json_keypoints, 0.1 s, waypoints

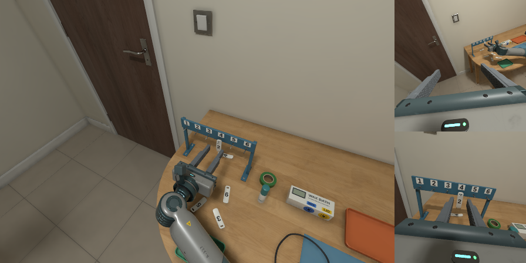R 512 -642 164, 56 -81 -17, -82 -57 0, 40. L 565 51 500, 37 -79 -48, -92 -38 -10, 128. Camera 146 -430 692, 65 -27 -71, -44 -90 -5
{"right": {"points": [444.5, -545.0, 185.0, 536.4, -625.1, 163.9, 486.9, -659.4, 164.2]}, "left": {"points": [520.6, 146.9, 557.2, 497.2, 23.7, 492.7, 633.6, 79.3, 506.9]}}

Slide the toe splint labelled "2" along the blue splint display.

{"right": {"points": [452.5, -551.5, 185.4, 544.5, -631.5, 164.5, 494.9, -665.8, 164.7]}, "left": {"points": [520.6, 146.2, 556.9, 497.2, 23.0, 492.4, 633.7, 78.5, 506.7]}}
